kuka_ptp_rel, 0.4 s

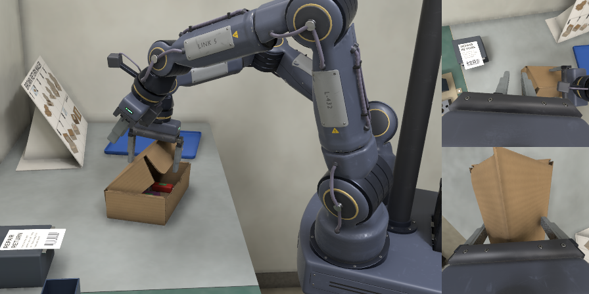R joints -5 63 42 66 -59 75 -48, 582 11 115, 11 2 -99, 98 17 11, 110. L joints -18 15 -12 100 -24 32 23, 562 210 262, 60 -8 -80, 6 -99 14, 26. Torso joints 486. Base. Camera 11 1098 632, 31 -88 -36, -94 -35 4

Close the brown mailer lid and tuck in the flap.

R: PTP_REL {A1 -0.50, A2 1.28, A3 -0.19, A4 -2.73, A5 0.26, A6 1.01, A7 -1.42}
R: GRIP(109.9)
